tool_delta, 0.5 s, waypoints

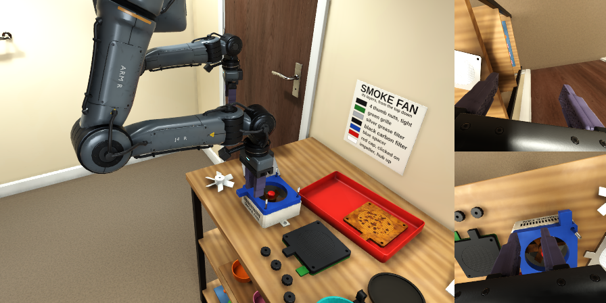R 75 558 681, 0 100 -1, -45 1 89, 33. L 10 491 1161, 0 100 0, -12 0 99, 94. Base. Camera 1482, 0 54 84, 100 0 0

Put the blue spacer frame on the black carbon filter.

R507568545499500500500 L500500500 B500500500
